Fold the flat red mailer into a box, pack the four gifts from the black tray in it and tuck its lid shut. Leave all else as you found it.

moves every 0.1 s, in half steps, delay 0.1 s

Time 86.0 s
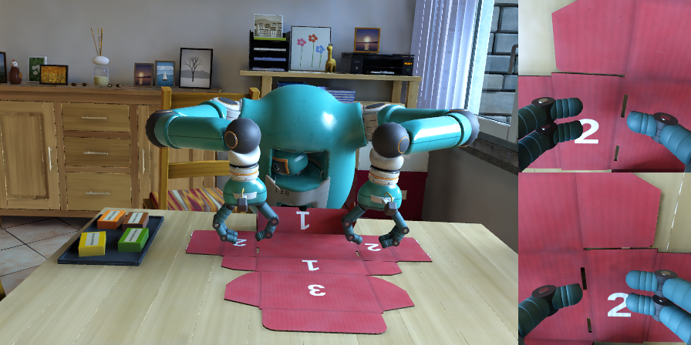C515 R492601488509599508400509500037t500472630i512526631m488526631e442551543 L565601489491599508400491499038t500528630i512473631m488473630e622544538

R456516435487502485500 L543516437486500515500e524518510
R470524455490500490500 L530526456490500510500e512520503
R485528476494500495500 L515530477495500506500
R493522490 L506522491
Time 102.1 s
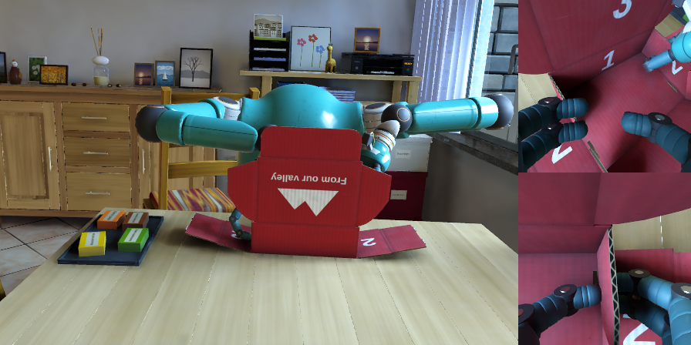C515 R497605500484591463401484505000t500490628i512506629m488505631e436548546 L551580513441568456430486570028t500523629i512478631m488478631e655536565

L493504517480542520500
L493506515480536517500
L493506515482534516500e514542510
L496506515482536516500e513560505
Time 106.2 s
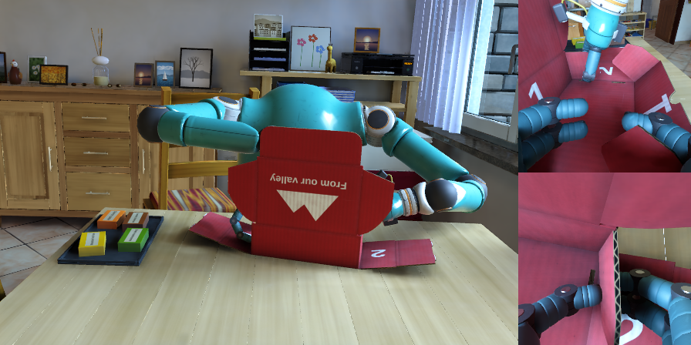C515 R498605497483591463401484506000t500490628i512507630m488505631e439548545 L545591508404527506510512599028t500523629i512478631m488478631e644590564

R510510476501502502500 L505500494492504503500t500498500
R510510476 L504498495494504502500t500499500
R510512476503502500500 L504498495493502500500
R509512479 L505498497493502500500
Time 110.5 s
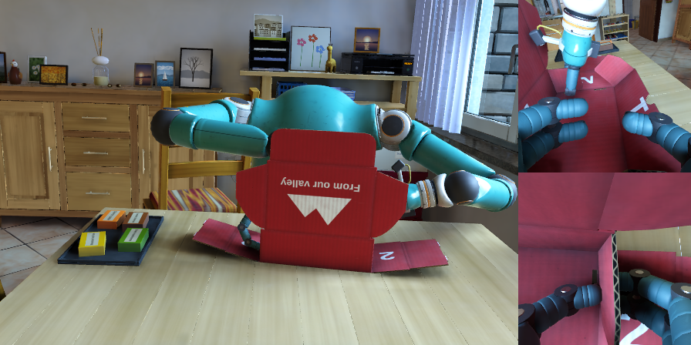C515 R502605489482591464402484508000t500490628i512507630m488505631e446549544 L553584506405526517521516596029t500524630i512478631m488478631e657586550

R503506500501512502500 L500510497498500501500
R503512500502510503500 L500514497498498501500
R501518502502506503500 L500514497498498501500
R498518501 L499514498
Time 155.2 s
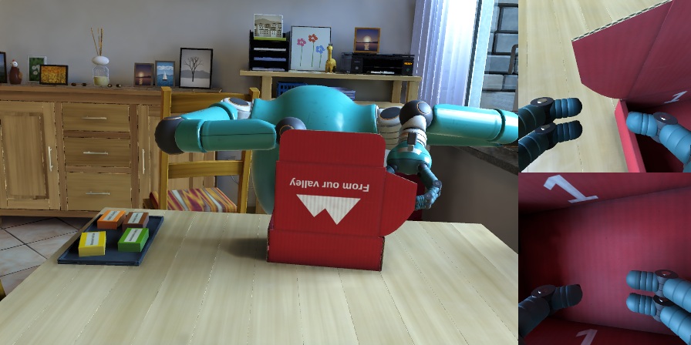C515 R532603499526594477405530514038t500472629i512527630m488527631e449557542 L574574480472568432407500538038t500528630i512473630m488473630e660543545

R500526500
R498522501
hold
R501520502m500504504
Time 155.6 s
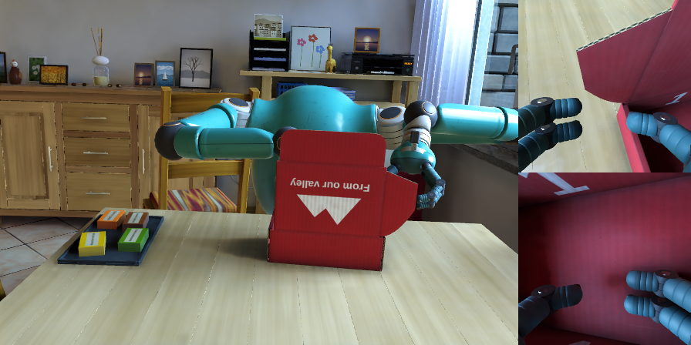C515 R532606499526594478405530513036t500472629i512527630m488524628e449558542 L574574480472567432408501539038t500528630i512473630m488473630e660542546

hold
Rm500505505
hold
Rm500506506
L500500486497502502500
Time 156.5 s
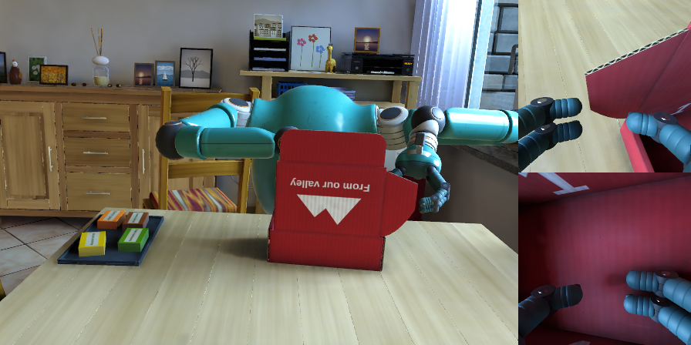C515 R532606499526594478405529513036t500472629i512527630m488524629e449558542 L572573474465562430411500545038t500528630i512473630m488473630e660544545

L478500518
Rm500510508 L483500539503500498500
Rm500511508 L481500546508500497500i500501500
L472502547511502495500i500502500
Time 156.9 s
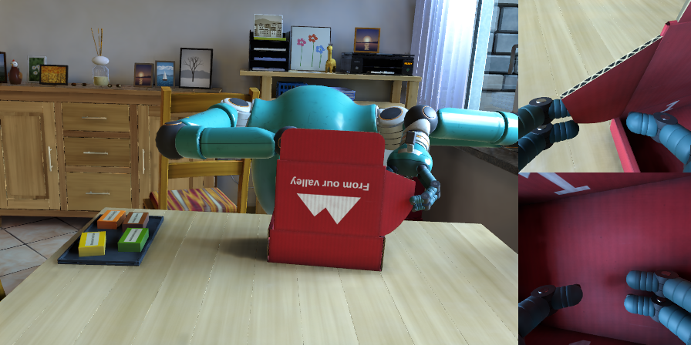C515 R532605499526594478405529513036t500472629i512527630m488525629e449558542 L570573479465564431411500545040t500528630i512471631m488469631e660545544

Rm500511508 L465504544513504493500m500506499
L462506540513508493500i500504499m500506499
Rm500512508 L457510533511514495500m500506499
L455514523508518497500i500504499
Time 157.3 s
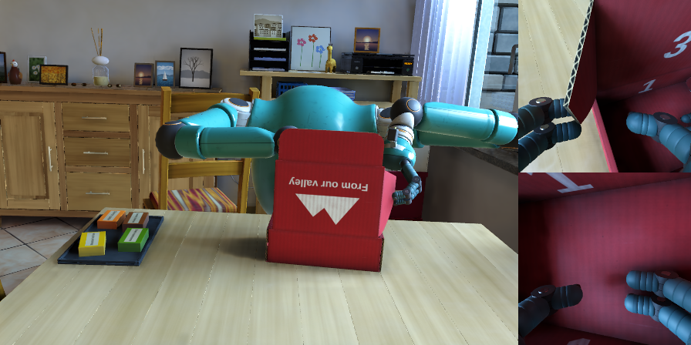C515 R532605499526594478405529513037t500472629i512527630m488525630e449558542 L563574488466570438413500549038t500528630i512472631m488473630e656545540

Rm500513507 L453516509502518499500
L454516494497516502500m500499500e482512481
Rm500514507 L456514480491516509500m500498501
Rm500514508 L461510469488516511500i500503500
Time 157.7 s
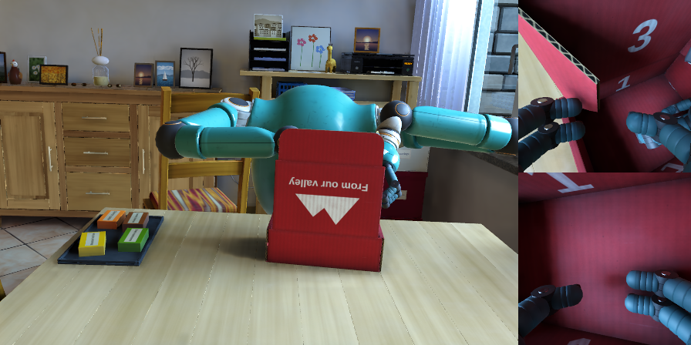C515 R532605499526594478405529513037t500472629i512527630m488526630e449557542 L552577488456569442420500560036t500528630i512473630m488475630e650548535

L467510460489514508500
Rm500514508 L471506457490510507500m500499500
L474504457493508505500
Rm500515507 L482500468i500500501
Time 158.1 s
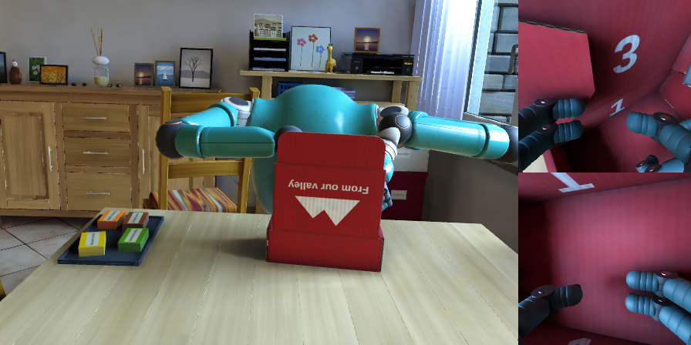C515 R532605499526594478405529513037t500472629i512527630m488526630e449557542 L546578481448563441425500566036t500528630i512475630m488474631e648552533

Li500499501
L503492510505496497500
L513484542511492492500i500498501
Rm500515507 L521478564516490488500
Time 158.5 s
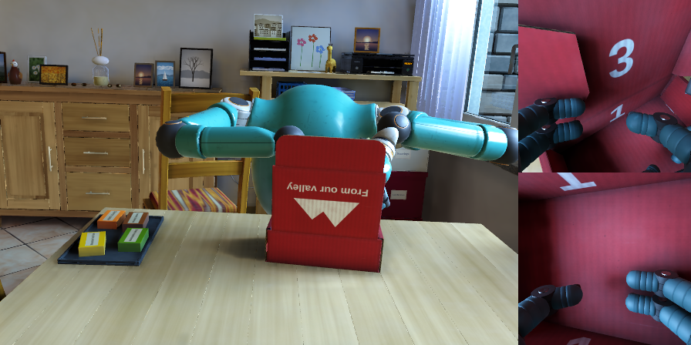C515 R532605499526594478405529513037t500472629i512527630m488526630e449557542 L546576483451565442424500565036t500528630i512475631m488473631e646551532

Rm500516507 L526478570518486484500i500498500
L531482564518480484500i500498500
L539490548516476488500e500466503
L551496527514474492500
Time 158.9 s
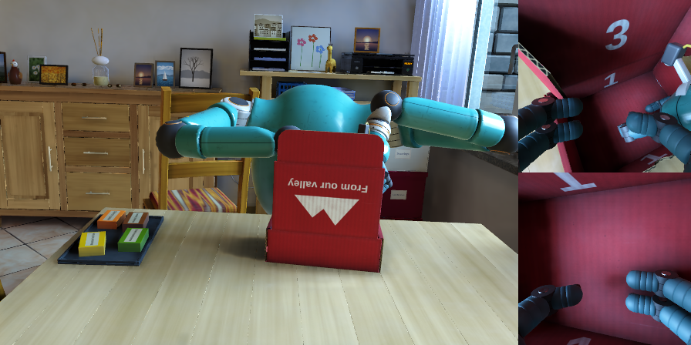C515 R532605499526594478405529513037t500472629i512527630m488526630e449557542 L552573496465576445416500554037t500528630i512473631m488473631e646544532

L565500508508476497500
Rm500516507 L556502499503482498500i500501500
L528504497
Rm500516507 L505502497
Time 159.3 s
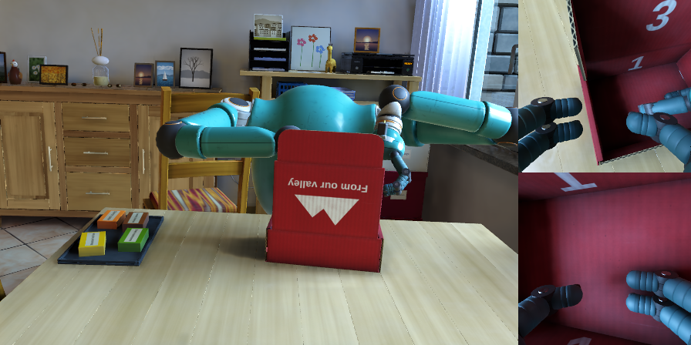C515 R532605499526594478405529513037t500472629i512527630m488527630e449557542 L563573497473579444410500543037t500528630i512473631m488473631e651541536

hold
hold
R498500504496502501500m500517507 L506504501501494502500t500507502i500492504m500492504
R499474508491504504500 L512506503503486500500t500510509i500483515m500483515
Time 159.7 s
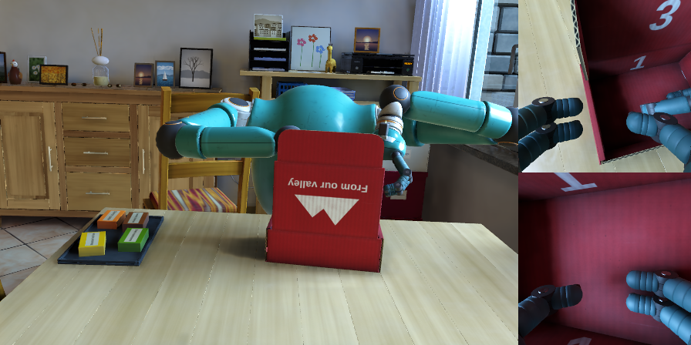C515 R532605499526594478405529513038t500472629i512527630m488527631e449557542 L563573497474579444409500542038t500528630i512473631m488473631e651541537

R494444512484506509500m500514505 L520506503504480502500t500517515i500486513m500487513
R486424518479506512500m500500499 L523508505505476504500i500493508m500493508
R475422523479506515500m500488495 L527510507507474503500i500496503m500496503
R461434528481504518500m500486494 L529510506511476502500t500502502m500497502
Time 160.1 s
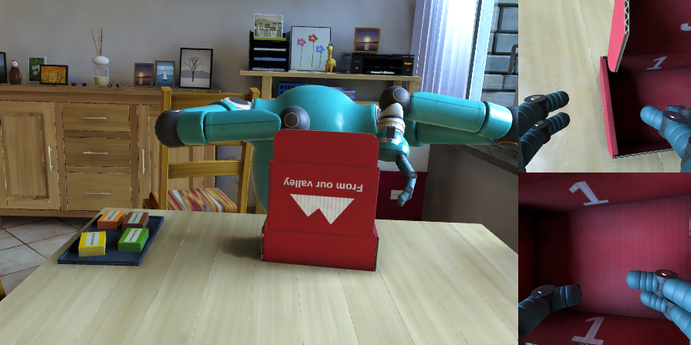C515 R529590502516592465403522514043t500472629i512527630m488537635e448547543 L569575499482581444403496525072t500546645i512457645m488457645e652541537

R442452529487502517500e466456522 L534512503516482501500
R427466528495502511500e446468534 L539514499520488500500
R413480526505500507500m500498499e434478545 L542514497523494498500
R406488523509500506500 L546514496526500499500
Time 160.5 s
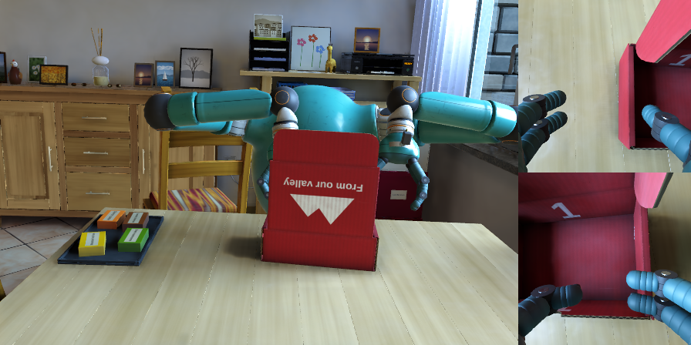C515 R516583508508591459402515514038t500472629i512527630m488528631e442541547 L576578499487587452401493515074t500546645i512455646m488455646e655541540

R402494518512498503500 L546514496527502500500
R406498513517498503500 L544514496527502500500
R417502508517498503500 L537512496523502501500
R436502504513498501500 L529512496517502500500
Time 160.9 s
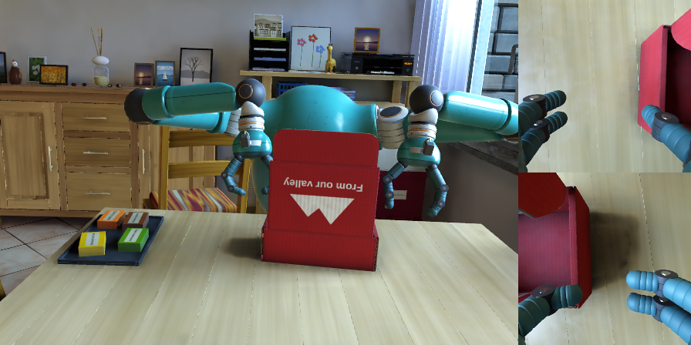C515 R496581511506595468402511514038t500472629i512527630m488527631e427539559 L585581499486594470402490515074t500546645i512455646m488455646e660540546

R465502503 L516506498509500499500
hold
R500500500501500502500
hold
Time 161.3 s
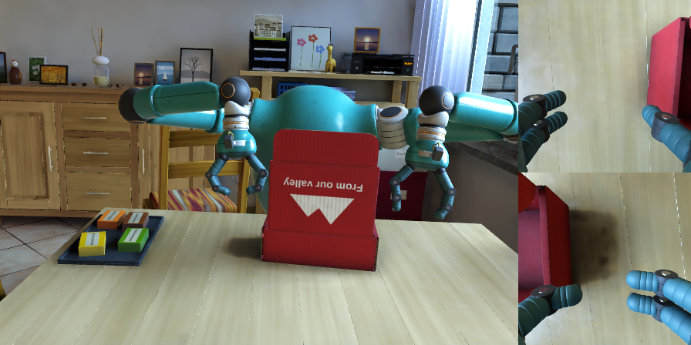C515 R489582512506596472401510514038t500472629i512527630m488527631e422539564 L588582499486596476402490515074t500546645i512455646m488455646e661540547

hold
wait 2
L501500502
R500498503
hold
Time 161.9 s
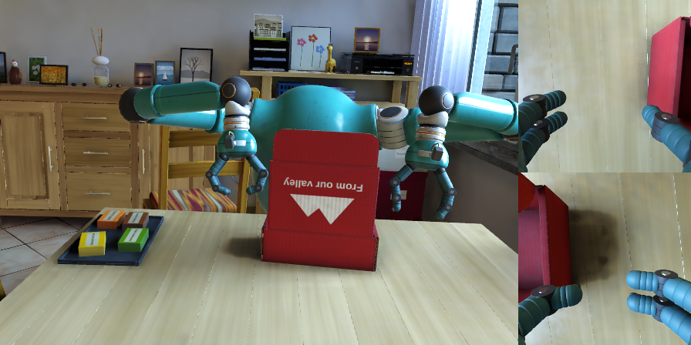C515 R489582512506596473401510514038t500472629i512527630m488527631e422539564 L588582499486596475402490515074t500546645i512455646m488455646e661540547

R500500500
L500500500
hold
Rt500498502i500502502m500502502
Rt500490510i500512511m500511510
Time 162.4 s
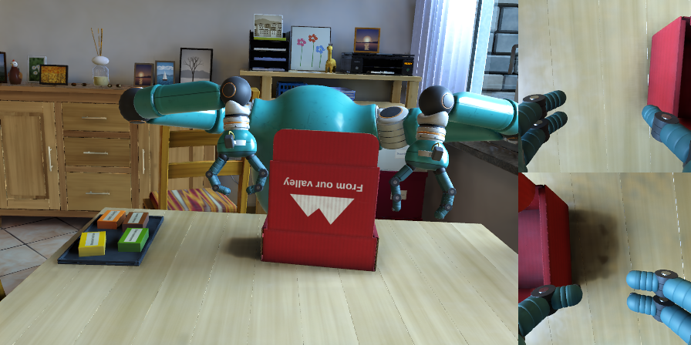C515 R489581512506596473401510514038t500472629i512527630m488527631e422539564 L588582499486596475402490515074t500546645i512455646m488455646e661540547

Rt500476516i500529516m500528516
Rt500462514i500535514m500535514
Rt500465506i500529506m500530506
Ri500516501
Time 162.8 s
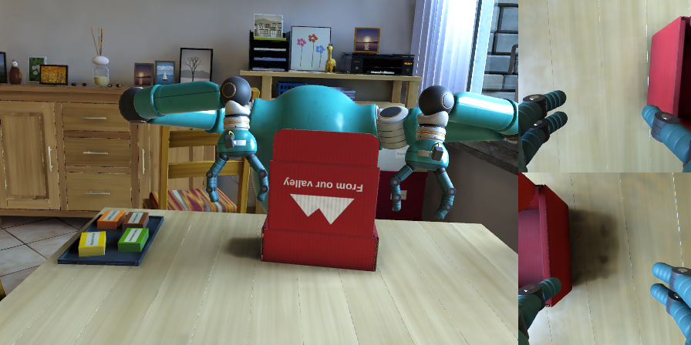C515 R489581512506596473401510514102t500440647i512560648m488560648e422539564 L588582499486596475402490515074t500546645i512455646m488455646e661540547

Rt500490498i500510498m500510498
Ri500506499m500505499
hold
R485500496t500509500i500491500m500491500
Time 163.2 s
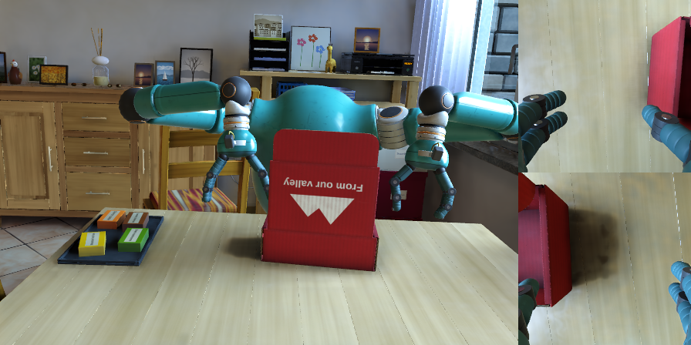C515 R489581512506596473401510514126t500425645i512574647m488573647e422539564 L588582499486596475402490515074t500546645i512455646m488455646e661540547

R459500487501496502500t500513500i500488500m500488500
R430502478502494503500t500512500i500489500m500489500
R410502474503492505500t500509499i500490499m500490499
R397502470503492505500t500506500i500489500m500489500e473496541
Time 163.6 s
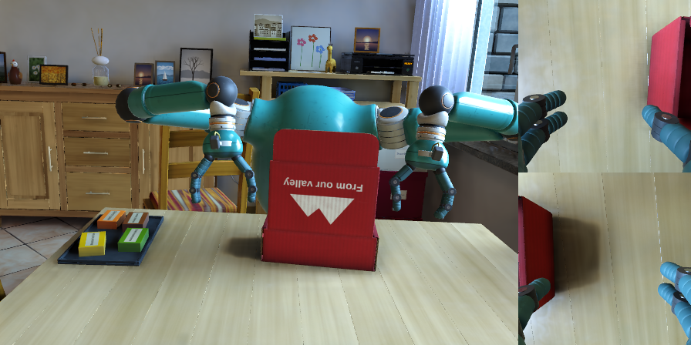C515 R479582509505596474401508511106t500438646i512561647m488561647e419540568 L588582499486596475402490515074t500546645i512455646m488455646e661540547

R394502468502490506500t500506500i500489500m500489500e478492538
R395502467502490506500t500506500i500488500m500488500
R396504468502490506500t500507500i500488500m500488500
R396504468502490506500t500508500i500495500m500495500
